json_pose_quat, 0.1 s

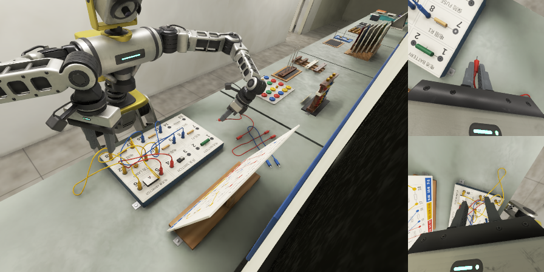R 346 -259 1045, 0 -1 -100, -87 -50 0, 38. L 369 275 882, -41 -27 -87, -31 94 -15, 11. Base. Camera 779 -411 1470, -44 60 -67, 74 66 11
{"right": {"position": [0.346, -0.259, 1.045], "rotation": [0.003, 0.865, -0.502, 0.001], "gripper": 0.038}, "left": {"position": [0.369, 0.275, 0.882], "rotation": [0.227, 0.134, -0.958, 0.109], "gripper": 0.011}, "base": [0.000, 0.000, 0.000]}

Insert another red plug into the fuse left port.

{"left": {"position": [0.359, 0.267, 0.887], "rotation": [0.193, -0.010, -0.978, 0.082], "gripper": 0.000}}
